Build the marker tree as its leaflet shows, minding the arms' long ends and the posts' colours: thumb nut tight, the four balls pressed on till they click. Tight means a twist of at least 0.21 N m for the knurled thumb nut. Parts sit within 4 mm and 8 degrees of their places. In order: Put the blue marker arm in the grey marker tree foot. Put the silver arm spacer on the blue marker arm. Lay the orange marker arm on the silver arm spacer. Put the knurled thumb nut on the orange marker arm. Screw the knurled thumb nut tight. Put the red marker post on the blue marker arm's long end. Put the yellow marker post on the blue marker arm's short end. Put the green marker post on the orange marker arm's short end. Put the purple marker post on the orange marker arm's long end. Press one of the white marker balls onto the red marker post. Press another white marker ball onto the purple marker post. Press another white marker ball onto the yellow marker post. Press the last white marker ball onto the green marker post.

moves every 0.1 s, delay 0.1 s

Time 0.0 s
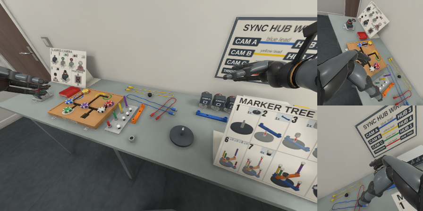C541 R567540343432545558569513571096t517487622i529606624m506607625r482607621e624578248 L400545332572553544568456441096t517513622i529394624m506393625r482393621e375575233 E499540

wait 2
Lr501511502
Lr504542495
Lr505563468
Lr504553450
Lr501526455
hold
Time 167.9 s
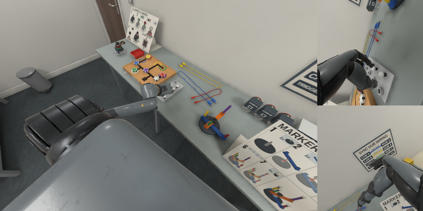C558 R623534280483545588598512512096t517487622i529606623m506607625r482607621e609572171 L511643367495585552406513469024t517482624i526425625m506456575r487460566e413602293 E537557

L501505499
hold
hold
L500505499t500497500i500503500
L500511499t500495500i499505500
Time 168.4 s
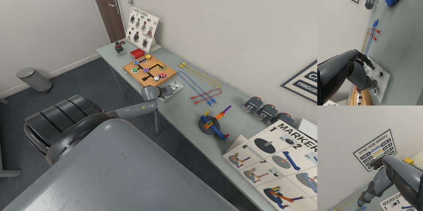C558 R623534280483545588598512512096t517487622i529606623m506607625r482607621e609572171 L511645367494585552406513468024t517482624i526425625m506456575r487460566e414604291 E537557

L500512499t500495500i499505500
L499509500t500495500i499506500
L499505500t500496500i499506500
Lt500496500i499506500
L500500500t500496500i499506500
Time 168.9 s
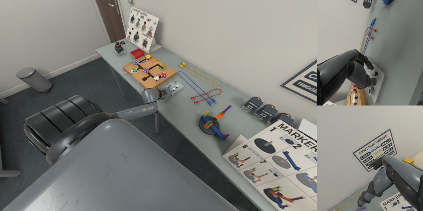C558 R623534280483545588598513512096t517487622i529606623m506607625r482607621e609572171 L511650366494585552406513468013t517475624i525434625m506456575r487460566e415605290 E537557

Lt500496500i499506500
Lt500496500i499506500
Lt500495500i499506500
Lt500498500i500503499
Lt501494498i500507497m500500498r500500499
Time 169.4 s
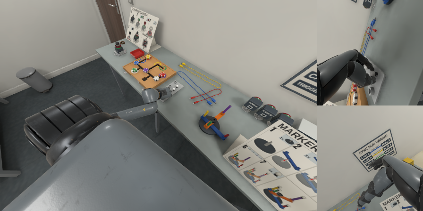C558 R623534280483545588598513512096t517487622i529606623m506607625r482607621e609572171 L511650366494585552406513468006t516471624i525440626m506456575r487460566e415605290 E537557

Lt501489496i499511495m500500497r500500497
Lt502487496i499512495
Li499512496m500500497r500500497
Lm500500497r500500497
Lm500500497
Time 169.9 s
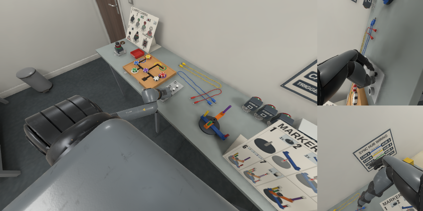C558 R623534280483545588598513512096t517487622i529606623m506607625r482607621e609572171 L511650366494585552406513468005t516470623i525442625m506456571r487460563e415605290 E537557

Lm500500497r500500497
L500498500
L500489500m500500497r500499497
L501478499500501500500
L506471494500506500500t503488497m500500497r500499498
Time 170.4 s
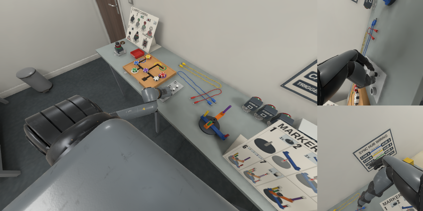C558 R623534280483545588598513512096t517487622i529606623m506607625r482607621e609572171 L511647366494585552406513468005t516470623i525442625m506456567r487459559e415605290 E537557

L513469487500512500500
L523476478500515500500
L532484470500516500500m500499498r500499499
L536488467500515500500
L536488467499515500500
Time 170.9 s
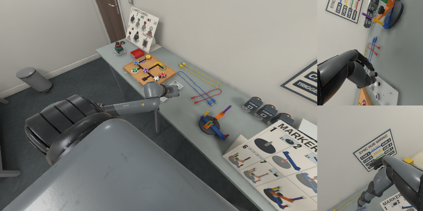C558 R623534280483545588598512512096t517487622i529606623m506607625r482607621e609572171 L525634354508585552401513494005t516470623i525442625m506455564r486458557e414598301 E537557

L536488467499516500500
L536488467500516500500
L536488467500516500500
L536488467499516500500
L537488467499516499500
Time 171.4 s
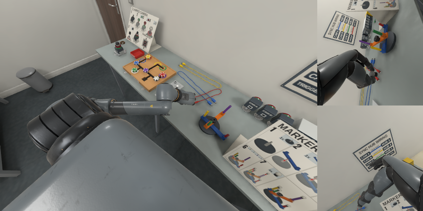C558 R623534280483545588598512512096t517487622i529606623m506607625r482607621e609572171 L546627336522585548403512523005t516470623i525442625m506455563r486457557e424599312 E537557

L537487467499516499500
L536488467499515500500
L536488467499515500500
L536487467500516500500
L536488468500516500500t504488497e539500513
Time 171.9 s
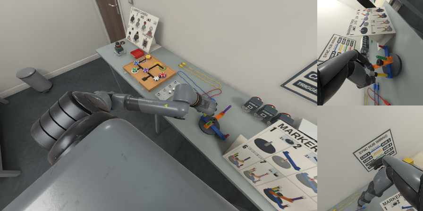C558 R623534280483545588598512512096t517487622i529606623m506607625r482607621e609572171 L564621319534585540413512547005t516470623i525442625m506455563r486457557e439600321 E537557

L536488468499516499500
L536488468499515499500
L536487468499515500500
L536489469500516500500
L532499473500517500500
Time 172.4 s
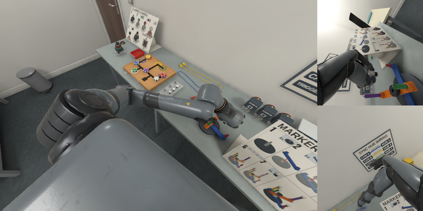C558 R623534280483545588598512512096t517487622i529606623m506607625r482607621e609572171 L584615301544585528430512571005t516470623i525442625m506455563r486457557e462598327 E537557

L525511479499517500500
L515525488499516499500
L505536496499514499500
L500534501499510499500
L499525502500506500500
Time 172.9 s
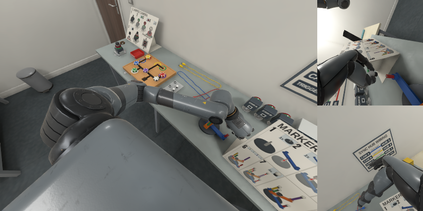C558 R623534280483545588598512512096t517487622i529606623m506607625r482607621e609572171 L594627292550585513455513588005t516470623i525442625m506455563r486457557e475594330 E537557

L499514501
hold
hold
hold
L499502502499500501500
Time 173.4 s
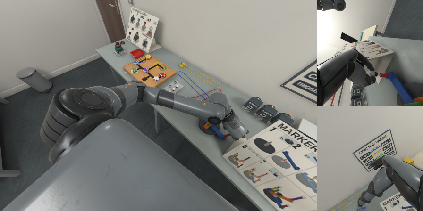C558 R623534280483545588598513512096t517487622i529606623m506607625r482607621e609572171 L594631292550586512457513589005t516470623i525442625m506455563r486457557e475594330 E537557

L499504502498500502500
L500503502498500502500
hold
hold
hold
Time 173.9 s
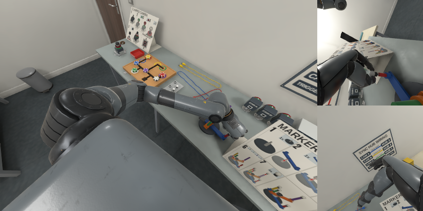C558 R623534280483545588598513512096t517487622i529606623m506607625r482607621e609572171 L593632293548587510456514589005t516470623i525442625m506455563r486457557e475594330 E537557

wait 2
L500501499
L500503499
L499504500
L499504500
L499504500
L500504500
